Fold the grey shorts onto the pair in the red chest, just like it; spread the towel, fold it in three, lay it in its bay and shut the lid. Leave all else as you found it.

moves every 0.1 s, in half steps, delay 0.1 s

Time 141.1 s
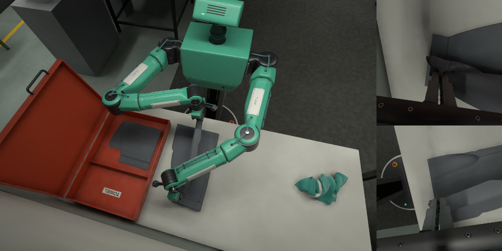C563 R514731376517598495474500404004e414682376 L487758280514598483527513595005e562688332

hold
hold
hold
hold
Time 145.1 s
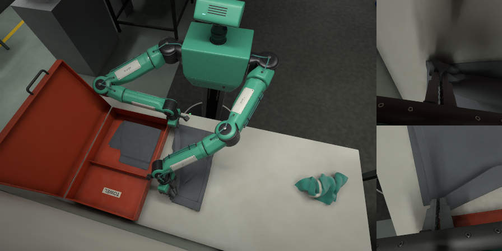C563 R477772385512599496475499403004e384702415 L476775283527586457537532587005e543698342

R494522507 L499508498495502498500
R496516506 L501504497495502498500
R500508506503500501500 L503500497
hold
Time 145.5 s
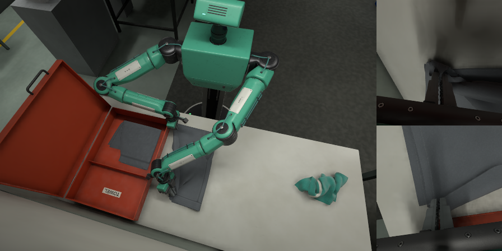C563 R475777385510599496475499403004e384704417 L475778283529584455539533586005e540700344

L506498498498500501500
hold
hold
R502498506502500499521 L503498497498502501516
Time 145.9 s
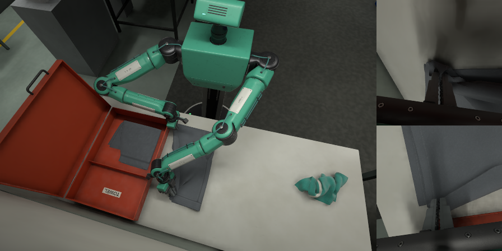C563 R475778385510599497475499403004e384704416 L475778283529584454538533586005e540701344

hold
hold
hold
hold
hold
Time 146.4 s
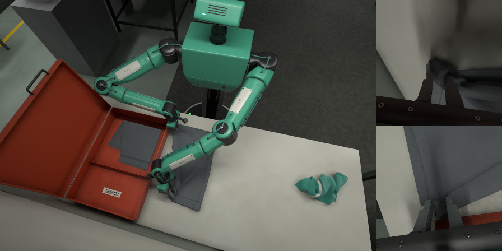C563 R475778386510599497475500403025e384704417 L475778283528584454539534585020e540700344

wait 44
R501498502498500501525 L503498501500500500520
hold
R503500501
hold
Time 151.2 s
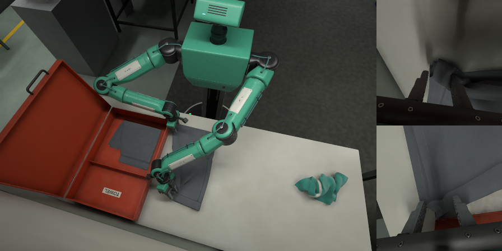C563 R475778386510599497475499403050e384704417 L475777283528584454539534585040e540700344

L503502503
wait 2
L503502503
hold
R503498501
R504498500
hold
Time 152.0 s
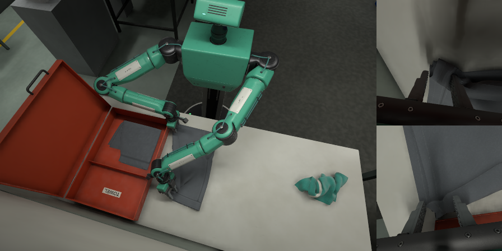C563 R475778386510599497475499403050e384705416 L475777283528584454539534585040e540700344

R503498501
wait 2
R503492501e500490496 L500498504
R501486502 L496492506
R500480500 L494484507
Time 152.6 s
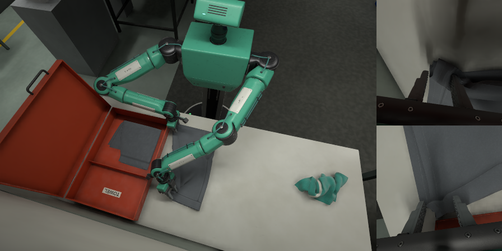C563 R475777385510599497475499403050e384703416 L474777283528584454539534586040e540700344

R501476502 L493476509e489486504
R503468501 L494468513e494478500
R503462501 L499460513
R502462499 L503458514
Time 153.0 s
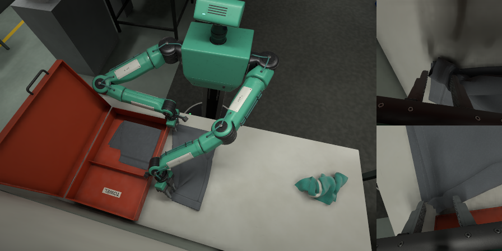C563 R475771385510599497475499403050e383700416 L472772285528584454539534585040e540695343

R501460497501500502500 L504458516501498502500
R501458497 L512456519506498504500
R502458493501500504500 L522454524511498506500
R502456484502500506500 L539450528514496508500
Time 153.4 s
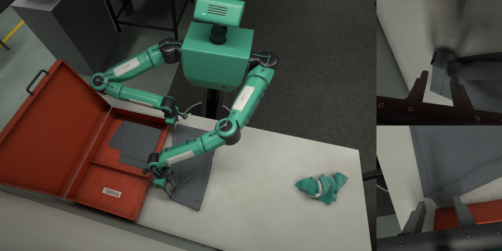C563 R475762385509600497475499403050e383695415 L474763288527586456538532587040e546688338

R505452474503500507503 L555446532517494511505e577456461
R507450467503500507500e514468464 L574444536518494512500
R506452461502502506505e515462466 L584444540520494512503
R505456457502502506500e517470467 L590446542520494512500
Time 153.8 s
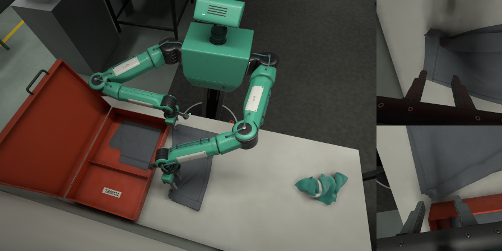C563 R475753379505600499475500403053e385691409 L484753295522591466533526591045e561680332

R502462456503500507500 L588452545520496512504
R503468458500500506500 L580460546519496510500
R504476460500500504505 L571468545516496509503
R501480459 L565474545514498509500
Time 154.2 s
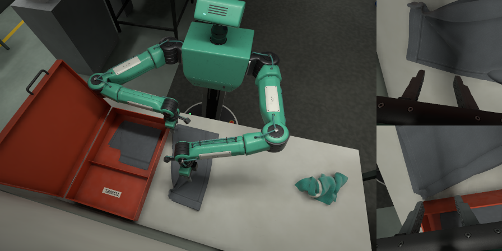C563 R476744369501600500474500403061e389684401 L504742305513597480528515595056e591674327

R501482459501500502500 L561476547514498508504
R501486459 L559478548514498508500
R500488457500500500504 L557480547512498508503
R500488455 L556484549511498506500
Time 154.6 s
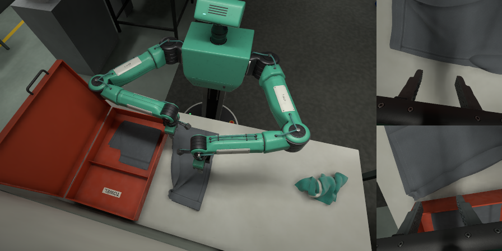C563 R476740359500600501474501403065e392683397 L517737315507599490526508596063e608674328

R500490455498500501503 L552486551511500506504e565498511
R500492461 L545490545511500506500
R498494468 L537494539510500505503
R499498475 L527498530508500503500
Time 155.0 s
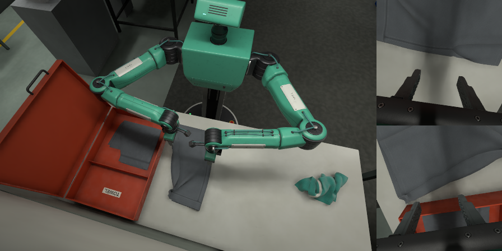C563 R476739351500600501474501403068e394682395 L526734324502600496525503597067e618674330

R500498483 L517498521505500502500
R500498494 L509498512
R500498500500500500503
hold
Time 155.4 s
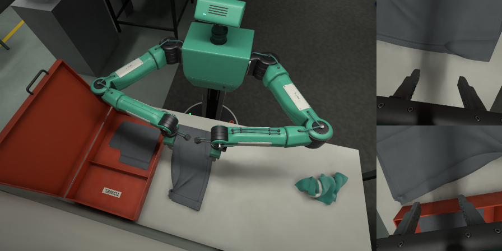C563 R475738346500600501474501403070e395682393 L530734329500600500525500597070e623675331

hold
hold
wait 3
R499500503e500496500
Re498496501
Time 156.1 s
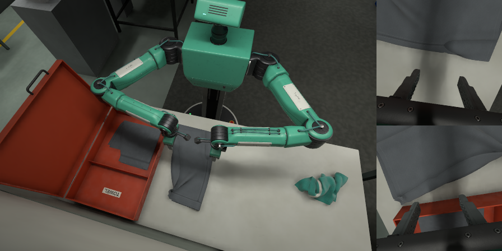C563 R475739346500600501474501403071e395682393 L530734329500600500525500597070e623675331

R500498504
hold
hold
R499498503 L493510503500500500508
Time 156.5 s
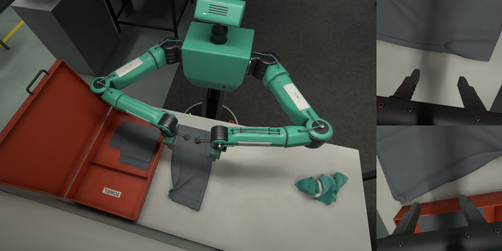C563 R475739347500600501474501403071e395682394 L530734329500600500525500597070e623675331

R496498506 L483526505500500500515
R494498511 L472540505
R492498514 L461550505500498500508
R491498514 L455562505
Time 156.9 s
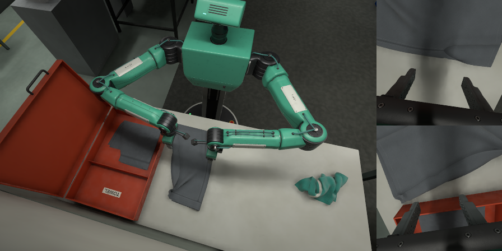C563 R474739348500600501474501403071e394682395 L524742329500600500525500597093e616679329

R489498515498500501500 L451570506499500503507e449534490
R487498516 L451570506e448538493
R486496514 L457566506500500500507e453542495
R487496510 L466562507e456540498
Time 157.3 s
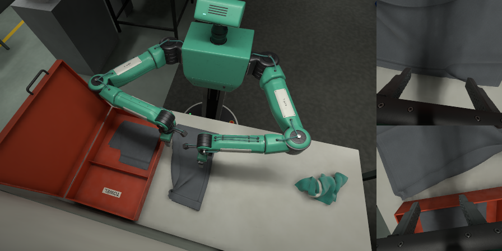C563 R471738351500600500474500403071e391681399 L513758330500600500525500597107e605688327

R488498509 L471560507498500501503e463534499
R488498507 L476556505
R488498507 L481552505
R488498507 L483546505
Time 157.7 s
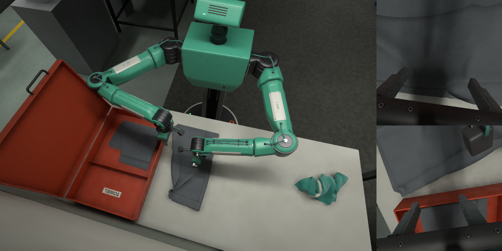C563 R467738352500600500474500403071e389682402 L508771330500600500525500597110e598695327

R487498505 L484544504
R489498504 L491536504
R493500503 L495528504
R495498504 L498518501
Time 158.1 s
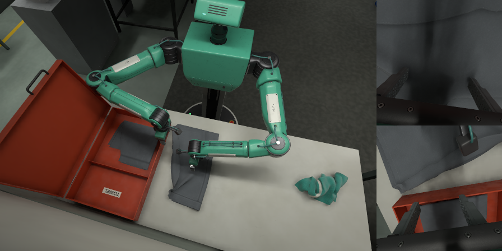C563 R465738353500600500474500403071e388682404 L505779331500600500525500597110e595699328

R497498503 L501512502
L501506502
hold
hold
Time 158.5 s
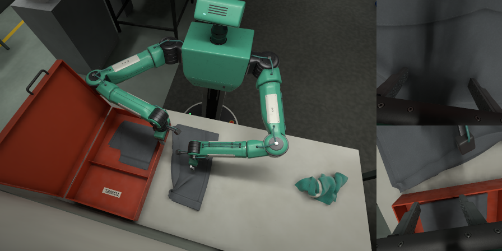C563 R464738353500600500474500403071e387682405 L505782331500600500525500597110e594701328

L504498500
L509498501
L514500499
L518500497
L522498496
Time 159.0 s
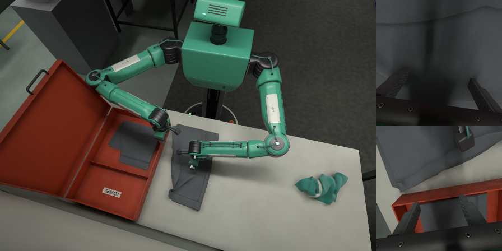C563 R464738353500600500474500403071e387682405 L506782331500600500525500597110e597701328

L526498494
L528500494e523492499
L526500494
L526498494
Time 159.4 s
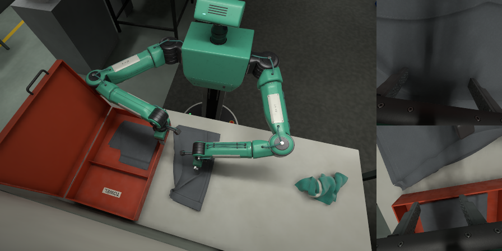C563 R464738353500600500474500403071e387682405 L511782329500600499525501597110e601700328

L526500496
L523500498
L518500497
L514500497
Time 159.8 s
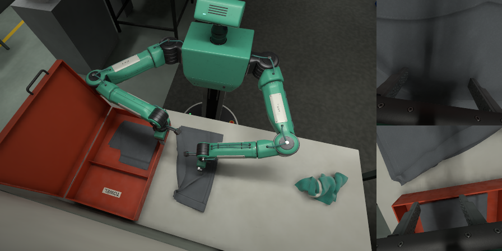C563 R464738353500600500474500403071e387682405 L516782328500600499525501597110e605700329

L510500498
hold
L504498500
hold
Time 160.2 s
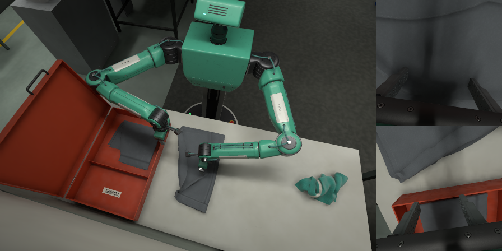C563 R464738353500600500474500403071e387682405 L518782328500600499525501597110e607700329

hold
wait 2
R504506499500498500505
R507516495500496500510
R511528489500492500500 L503500501
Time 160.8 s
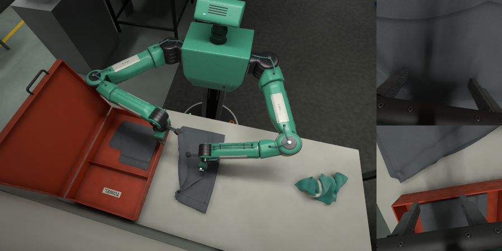C563 R464739353500600500475500403076e387682405 L518781327500600499525501597110e607699329

R514538486499490498506
R516548481499490498500e514518480
R517554478500488500506
R519556477498486501500
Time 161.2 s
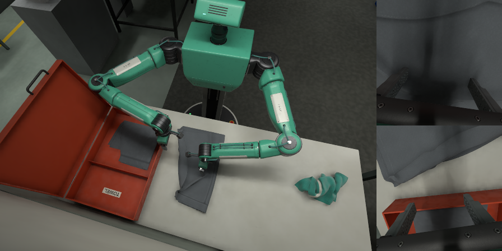C563 R467749349500600500483500402093e391687400 L518782327500600499525501597110e607699329

R519558477498486501506
R519558477500486500500
R519558477500486500505
R516550481500488500500
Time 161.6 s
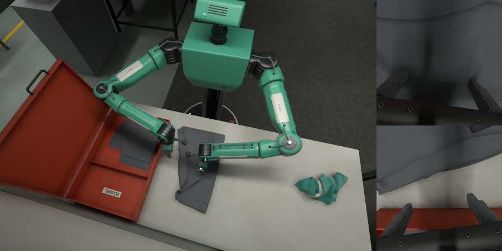C563 R470761344500600500492500400099e394692395 L518782327500600499525501597110e607699329

R513540484498490501506
R511530489498494501500
R508520493499496498500
R505508496
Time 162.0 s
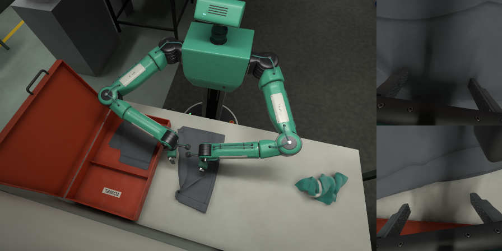C563 R474771340500600500500500400110e398698392 L518782327500600499525501597110e607699329

hold
R501498502
hold
R501502502
R503512501
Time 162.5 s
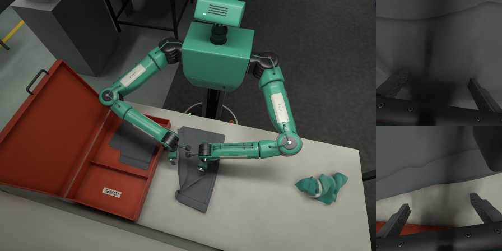C563 R474772339501600500500500400110e399698392 L518782327500600499525501597110e607699329

R503522501
R501526502
R501526502
R501522502
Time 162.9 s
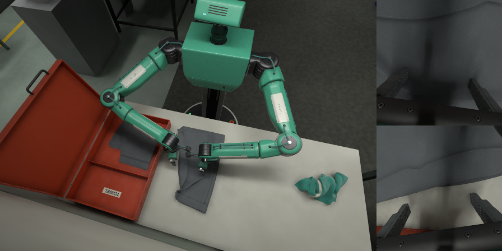C563 R474776339501600500500500400110e399700391 L518782327500600500525501597110e607699329

R501518502499498503500
R503512501
R503506501500500500500
R507502502
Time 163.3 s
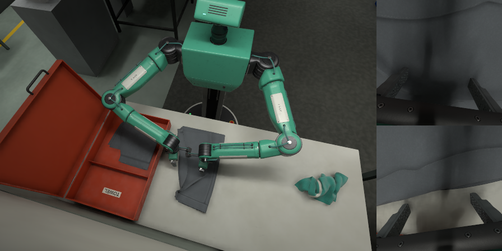C563 R474781339500600500501500400110e400703391 L518782327500600499525501597110e607699329

R513500501
R520498501
R522498502
R520500501
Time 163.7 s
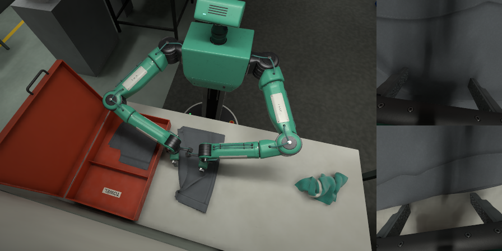C563 R477781339500600500501500400110e402703389 L518782327500600499525501597110e607699329

R513500501
R505502502
R503504501
R501506502e503498497
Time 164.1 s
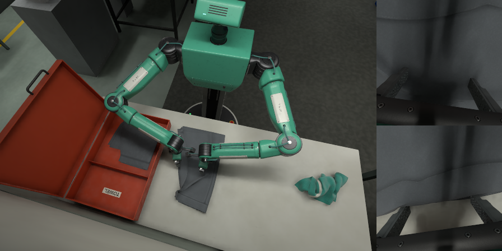C563 R479782339500600500501500400110e403704388 L518782327500600500525501597110e607699329

R501506502
R501506502
hold
hold
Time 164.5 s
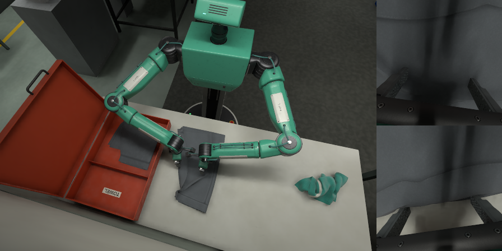C563 R479782339500600500501500400110e403703388 L518782328500600499525501597110e607699329

L503500501
hold
L504502500
L508502499
L513500499
L514500499
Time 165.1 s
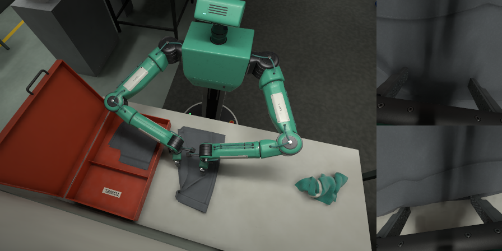C563 R479782339500600500501500400110e403704388 L519782327500600499525501597110e608699329

L518500497
L519500495
L521500494
L522500496
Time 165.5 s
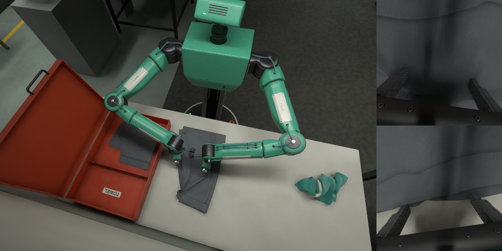C563 R479782339500600500501500400110e403704388 L522782326500600499525501597110e611699329

L524500495
L526500494
L526500494
L522502496
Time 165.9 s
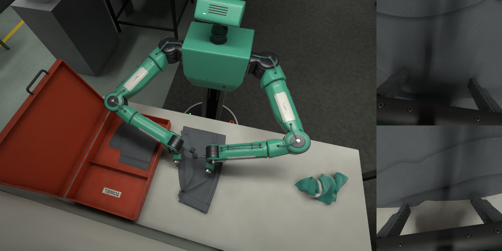C563 R479782339500600500501500400110e403704388 L527782325500600499525501597110e616699330

L518502497
L514500499
hold
hold
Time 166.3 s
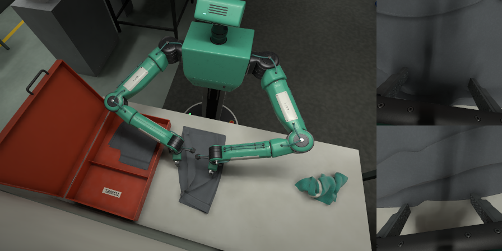C563 R479782339500600500501500400110e403704388 L531782324500600499525501597110e619698331

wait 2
R501496502500500500500
R501486504501498497500
R501472504500498494500 L503502501
R503462503499498492500
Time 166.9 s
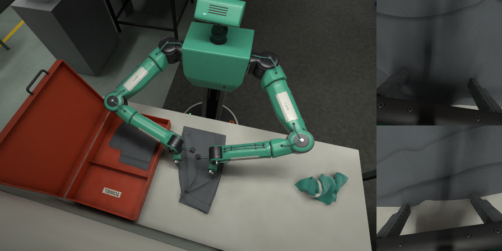C563 R479781339501600500502500400110e403703388 L531782324500600499525501597110e619698331

R504462505500496489500 L501502502
R508468505502494489500 L501504502
R516476509501494487500
R528486512501494487500
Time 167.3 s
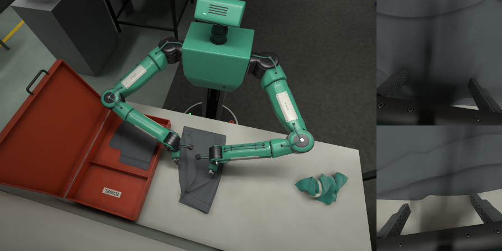C563 R481773340510599500505500400110e399701392 L531782324500600499525501597110e619698331

R542490514501492487500 L501504502
R553492514501492487500
R555494515501494487500
R551496515500496489500
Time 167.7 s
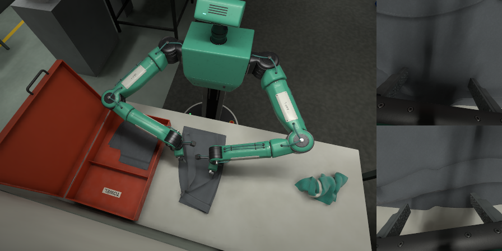C563 R490771343520598502511500401110e401703390 L531782324500600499525501597110e619699331

R541498512502496493500
R530498510500498496500
R515498505
R505498502499500498500
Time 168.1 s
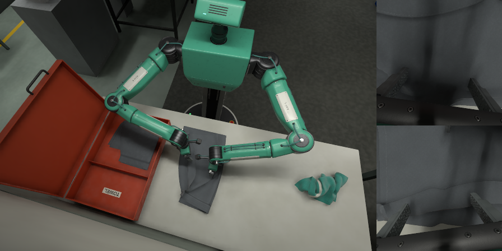C563 R498771345525597503513500401110e404705388 L531782324500600499525501597110e619699331

hold
hold
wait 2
R500500500
hold
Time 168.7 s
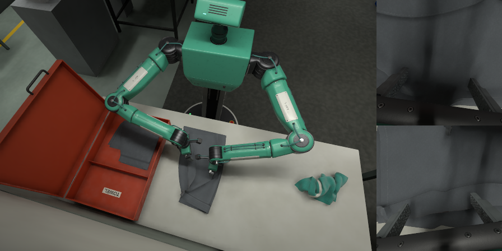C563 R498771345525597503513500401110e404705388 L531782324500600499525501597110e619699331

hold
hold
R502504499
R504512499
R505520496
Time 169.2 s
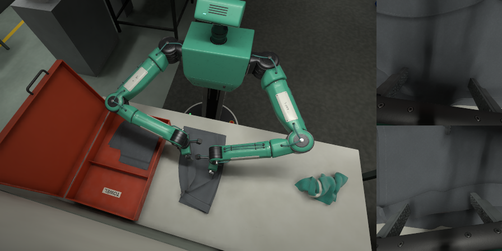C563 R498772345525597503513500401110e404706388 L531782324500600499525501597110e619699331

R506526493
R506528493
R507526495
R505520496500498500500
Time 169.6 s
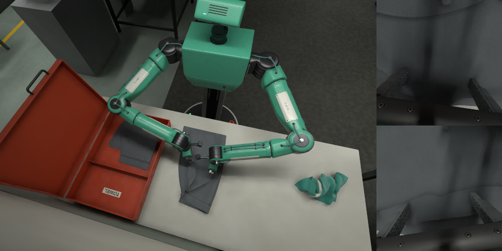C563 R499778343525597503513500401110e406708387 L531782324500600499525501597110e619699331

R503516497
hold
R503502501
hold
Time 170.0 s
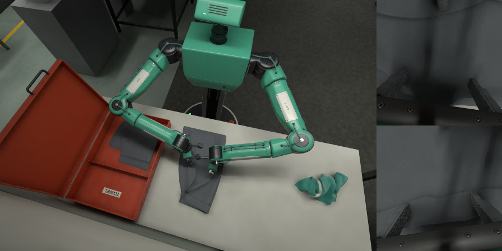C563 R500781343525597503514500401110e407710387 L531782324500600499525501597110e619699331

hold
hold
R496500501e499494498
R494500500501502502500 Le495496498
R489500500500502504500
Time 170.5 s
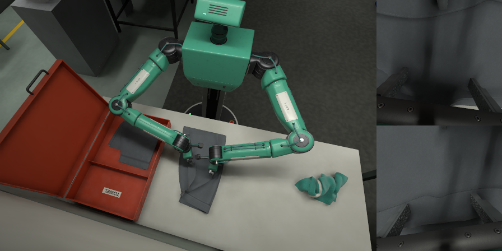C563 R500781343525597503513500401110e407710387 L531782324500600499525501597110e619699331

R485500500
R480500499500502504500
R478500498500502506500
R476502499498502507500
